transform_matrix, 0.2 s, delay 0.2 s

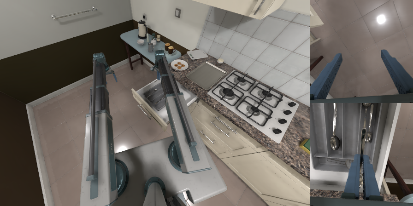R 710 -258 195, 0 -1 -100, 92 40 0, 5. L 794 170 195, 0 0 -100, 0 100 0, 80. Camera 30 -20 883, 52 -15 -84, -28 -96 0
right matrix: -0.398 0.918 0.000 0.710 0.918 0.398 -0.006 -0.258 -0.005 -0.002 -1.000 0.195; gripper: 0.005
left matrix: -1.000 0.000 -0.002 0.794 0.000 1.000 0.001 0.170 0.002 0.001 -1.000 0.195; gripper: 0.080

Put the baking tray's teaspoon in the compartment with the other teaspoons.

right matrix: -0.397 0.918 0.002 0.716 0.918 0.397 -0.003 -0.239 -0.003 0.001 -1.000 0.195; gripper: 0.000
left matrix: -1.000 0.000 -0.001 0.794 0.000 1.000 0.001 0.170 0.001 0.001 -1.000 0.195
